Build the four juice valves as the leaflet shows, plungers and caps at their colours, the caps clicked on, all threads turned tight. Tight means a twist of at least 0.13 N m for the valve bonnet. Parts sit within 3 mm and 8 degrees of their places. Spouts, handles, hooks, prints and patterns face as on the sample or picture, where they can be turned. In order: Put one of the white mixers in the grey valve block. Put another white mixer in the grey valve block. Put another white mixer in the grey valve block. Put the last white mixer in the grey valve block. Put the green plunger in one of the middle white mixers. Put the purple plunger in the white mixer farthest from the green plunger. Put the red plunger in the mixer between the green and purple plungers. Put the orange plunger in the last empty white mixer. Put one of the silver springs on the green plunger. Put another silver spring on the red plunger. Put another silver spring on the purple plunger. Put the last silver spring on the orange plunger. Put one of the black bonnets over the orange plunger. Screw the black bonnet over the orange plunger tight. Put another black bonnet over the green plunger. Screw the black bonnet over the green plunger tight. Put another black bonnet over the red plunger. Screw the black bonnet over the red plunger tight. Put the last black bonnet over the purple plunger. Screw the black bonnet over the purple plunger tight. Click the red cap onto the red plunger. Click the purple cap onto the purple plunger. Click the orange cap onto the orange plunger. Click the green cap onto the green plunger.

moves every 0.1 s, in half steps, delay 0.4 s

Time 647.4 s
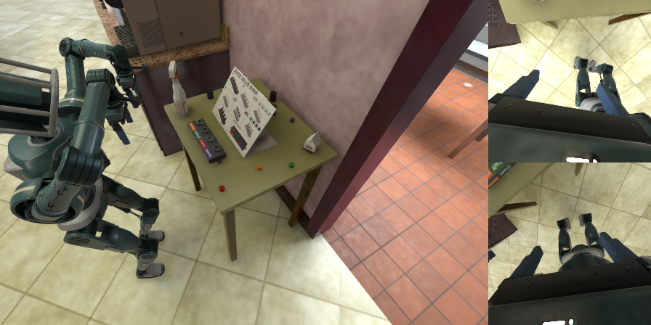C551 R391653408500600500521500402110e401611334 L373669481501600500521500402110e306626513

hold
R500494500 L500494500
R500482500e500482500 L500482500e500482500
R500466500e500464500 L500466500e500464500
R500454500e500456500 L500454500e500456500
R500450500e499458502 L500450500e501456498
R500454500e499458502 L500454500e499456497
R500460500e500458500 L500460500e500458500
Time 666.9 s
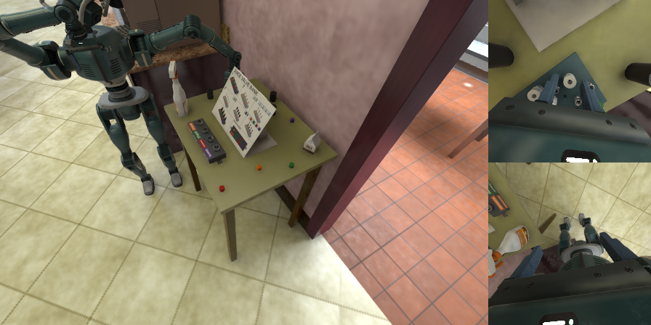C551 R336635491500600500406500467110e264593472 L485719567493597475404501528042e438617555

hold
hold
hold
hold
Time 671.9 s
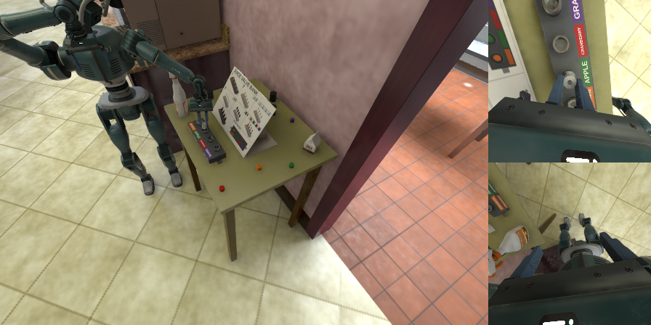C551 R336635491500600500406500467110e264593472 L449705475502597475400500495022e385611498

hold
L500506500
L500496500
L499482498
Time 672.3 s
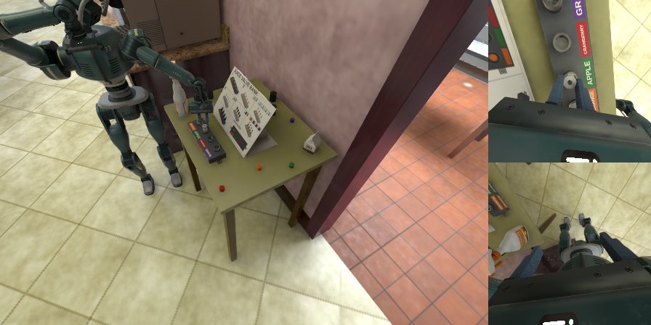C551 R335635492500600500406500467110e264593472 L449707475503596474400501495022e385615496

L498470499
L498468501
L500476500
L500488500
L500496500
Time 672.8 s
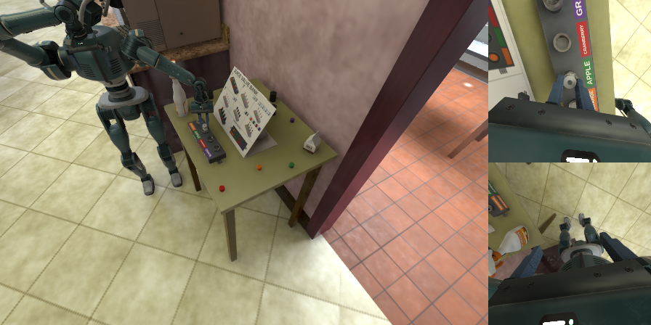C551 R336635491500600500406500467110e264593472 L450706475502597474400500495022e384615496

hold
hold
hold
hold
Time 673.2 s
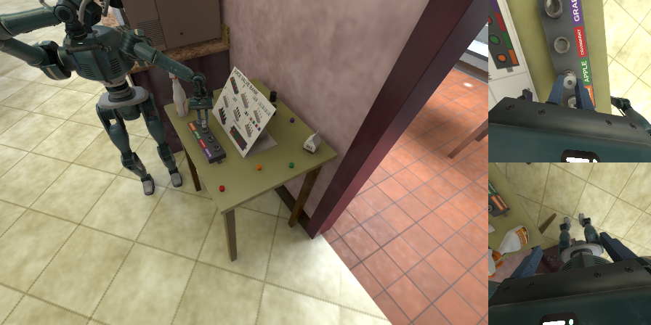C551 R336635491500600500406500467110e264593472 L449701475502597474400500495022e383612497

hold
L500512500
L498522501
L498528501
L498528501
L498524501
L500518500
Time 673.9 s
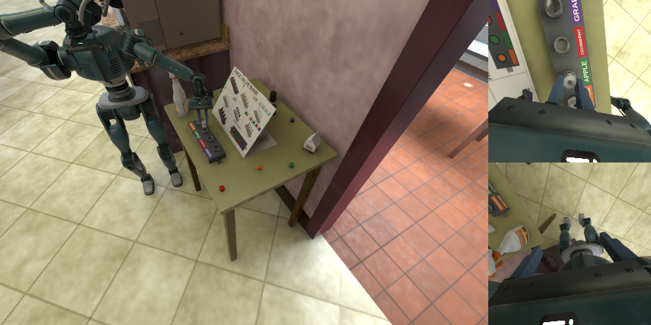C551 R336635491500600500406500467110e264593472 L449702475502597475400500495022e383613496

hold
L500502500
hold
hold
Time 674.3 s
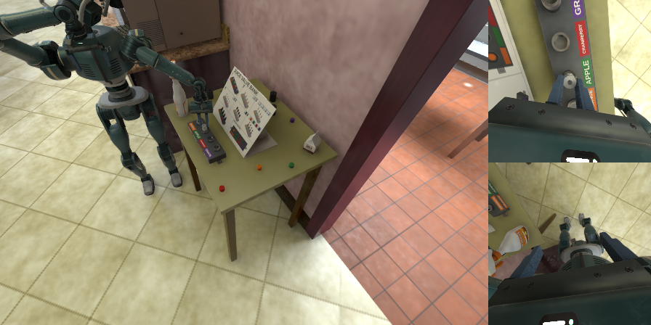C551 R336635491500600500406500467110e264593472 L449708475502597474400500495022e385616495

L500506500
L500514500
L500516500
L500514500
hold
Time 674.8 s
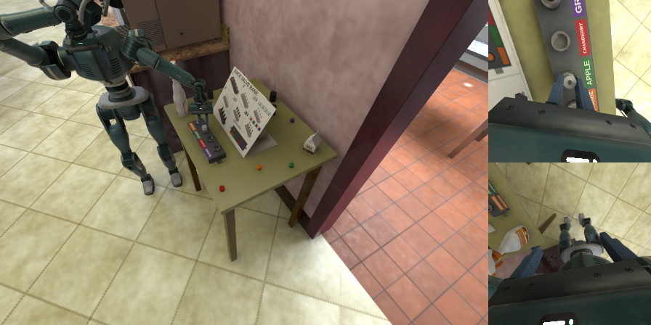C551 R336635491500600500406500467110e264593472 L449708475502597474400500495022e385616495

hold
hold
L500502500500500500511
hold
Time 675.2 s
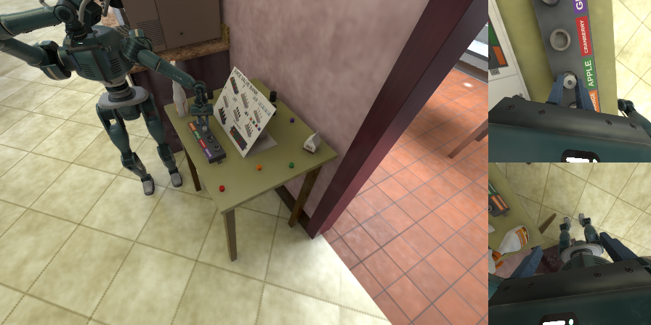C551 R336635491500600500406500467110e264593472 L449711475502597474400500495022e385618495

hold
hold
L500500500
hold
hold
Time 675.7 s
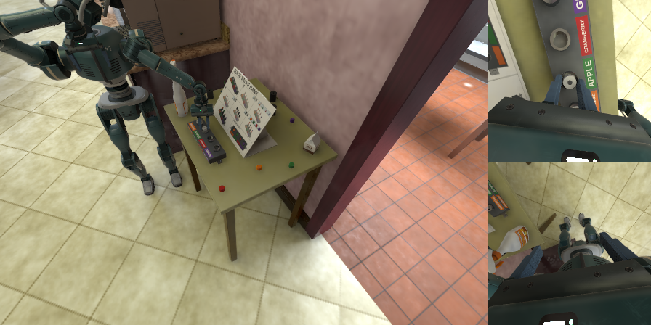C551 R336635491500600500406500467110e264593472 L449712475502597474400500495033e386618495

L500486508
L498470523500498500500
L496466555
L496468586498498499500e507452527
L497474604e518450535
L497478611498498501500e524456535
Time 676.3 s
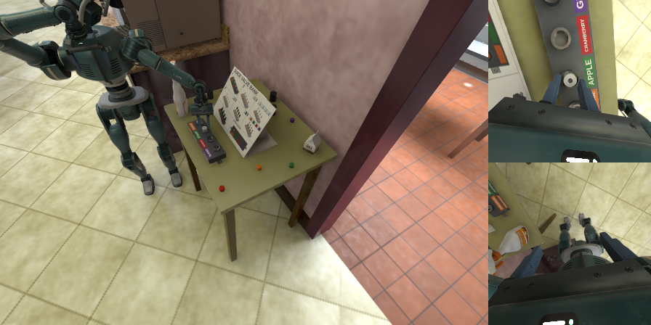C551 R336635491500600500406500467110e264593472 L449709478502597474400500494033e385615496

L495482613498498501500e528462536
L495484613498496501500e535466538
L498486615e542470542
L504486615498498501500
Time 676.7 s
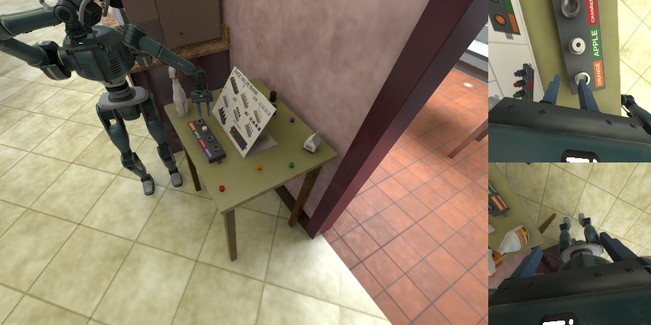C551 R336635491500600500406500467110e264593472 L448703496503596473400501493033e386607501

L512488615498498499500
L522490612498496499500
L535494609498496501500
L549496605498498501500
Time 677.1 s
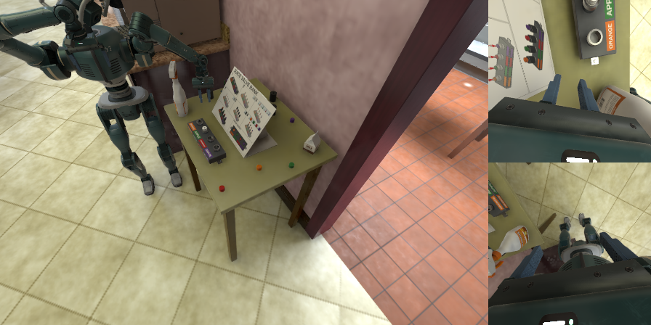C551 R336635491500600500406500467110e264593472 L448700521504596471400501491033e394599509

L563500597498498501500
L575504586498496499500e570524568
L586508574498496499500e566532567
L594512566e563544564
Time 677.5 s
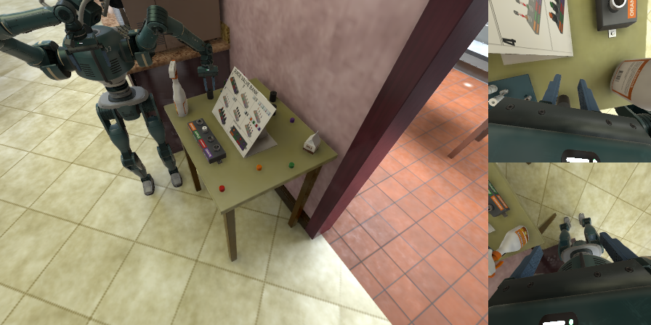C551 R336635491500600500406500467110e264593472 L454698546505595468401501488033e409597522

L597518559498498499500
L595522551498496499500
L587532545
L574542538499498498500
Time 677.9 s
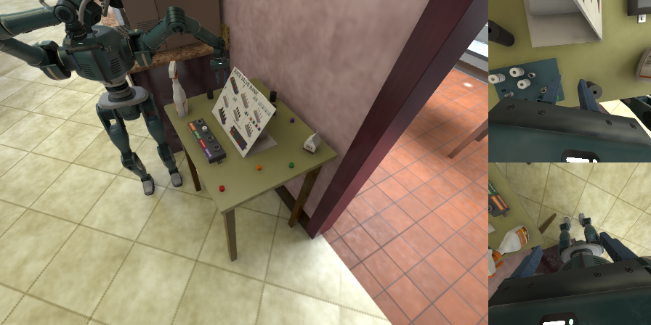C551 R336635491500600500406500467110e264593472 L471699565505594466401500486033e425603537

L548544524498498499500
L524538512
L511522501
hold
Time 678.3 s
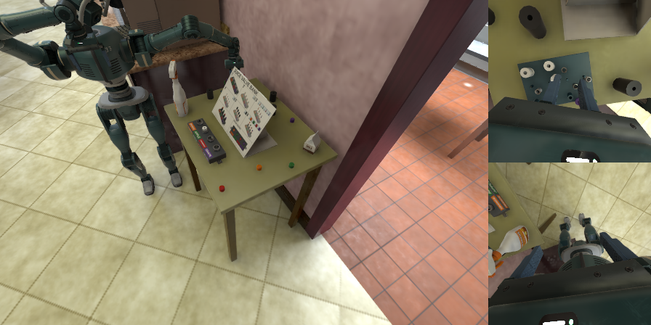C551 R336635491500600500406500467110e264593472 L490705576505594466401500485033e437616551

hold
hold
L500500500
hold
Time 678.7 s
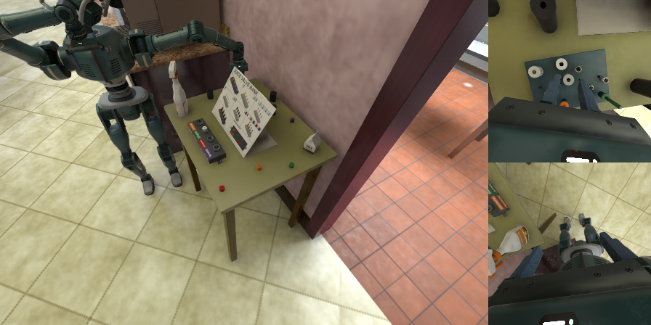C551 R336635491500600500406500467110e264593472 L496712579506593465401500484033e441624558

hold
L500516500
L500532500
L500536500
L500530500
L500518500
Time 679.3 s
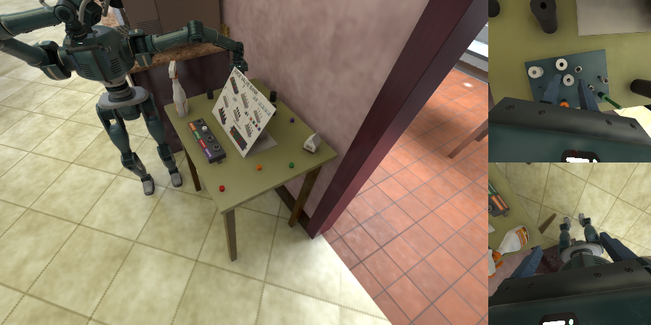C551 R336635491500600500406500467110e264593472 L496713579506593465401500484033e441624558

hold
L500500500
L500500500499500498487
hold
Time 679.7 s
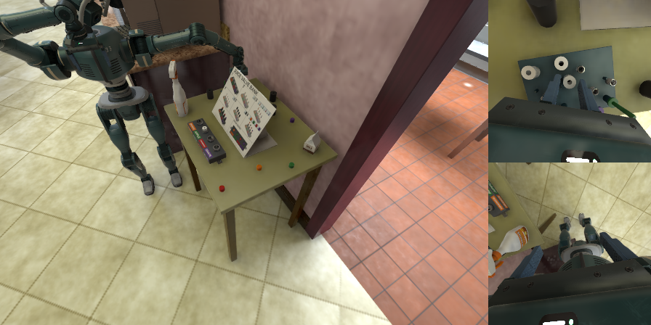C551 R336635491500600500406500467110e264593472 L495719579506593465401500484033e442627560

hold
hold
L500500500501500502496
hold
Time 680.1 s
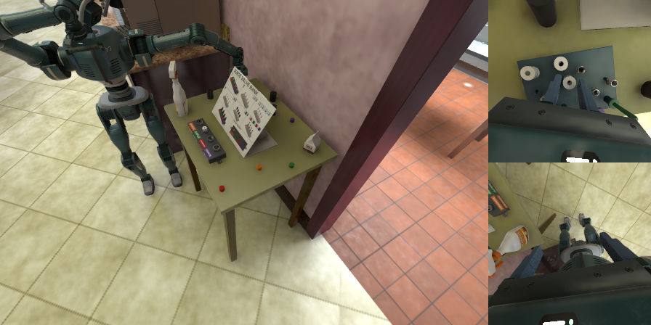C551 R336635491500600500406500467110e264593472 L496720579507593465401501484027e442627560

hold
L498480501
L493458496499498498500
L471440477
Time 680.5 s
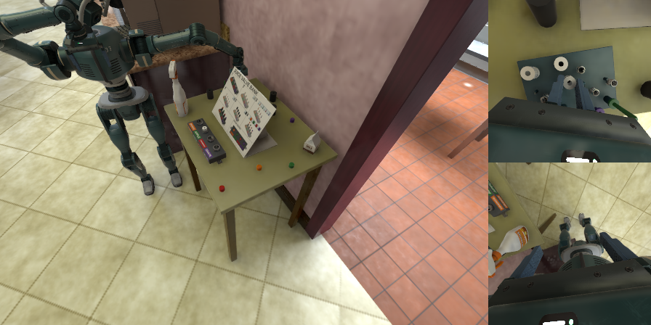C551 R336635491500600500406500467110e264593472 L496719579506593465401500484023e442627560

L446436461500496500500
L427444445501494502500
L417456437501492502500
L411468433501492502500e438434432
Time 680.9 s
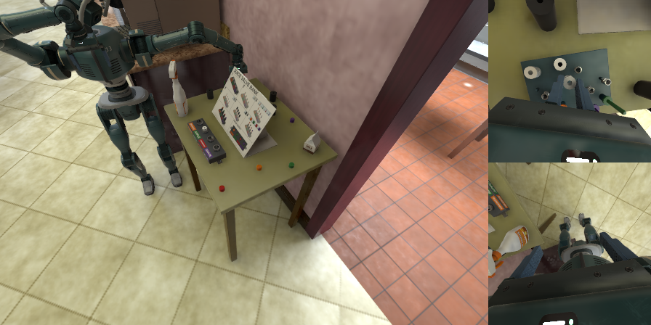C551 R336635491500600500406500467110e264593472 L494713578507593465401501483023e441625558

L409474429501492502500e433440437
L409478423501494502500
L416482417501492502500
L428486408501492502500
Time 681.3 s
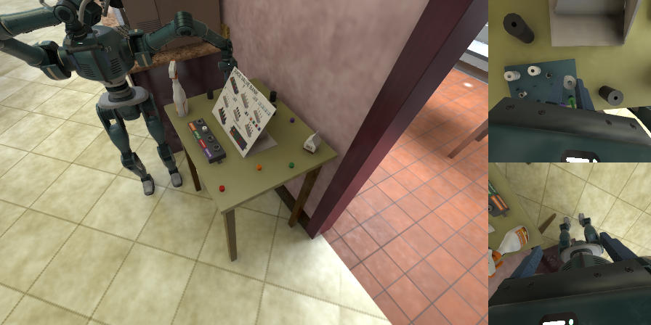C551 R336635491500600500406500467110e264593472 L478702566509593465402502478023e431609543

L440488400500492500500
L454490392500492500500
L467492387498490501500
L481496385498490501500e425506452
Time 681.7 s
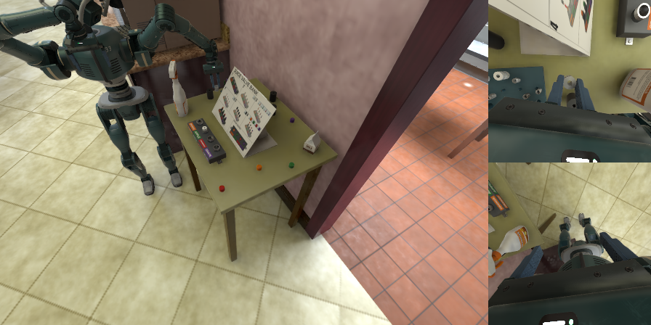C551 R336635491500600500406500467110e264593472 L459697548511593466404502472023e415598529

L494498384498492501500e435514457
L505500381498492501500e445524459
L511500381500492500500e457530462
L516502384500492500500e468532465
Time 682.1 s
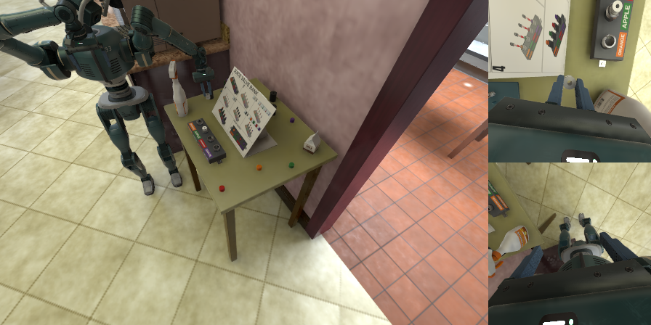C551 R336635491500600500406500467110e264593472 L450695524514593467406502465023e395595514

L521504385498492499500
L522506389498492499500
L520506391498492499500
L519508395498492499500
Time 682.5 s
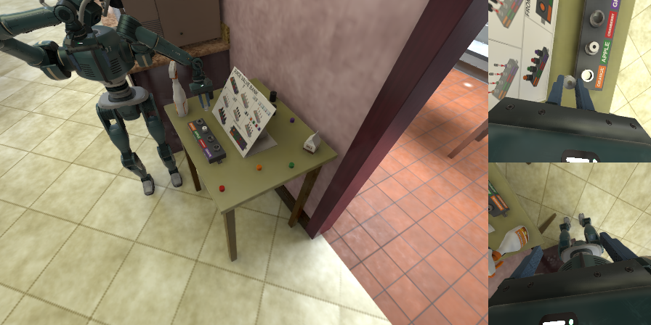C551 R336635491500600500406500467110e264593472 L451695497515594468409501460023e383600505

L518512406498492501500
L514516430
L509516456499496498500
L505508480499498498500
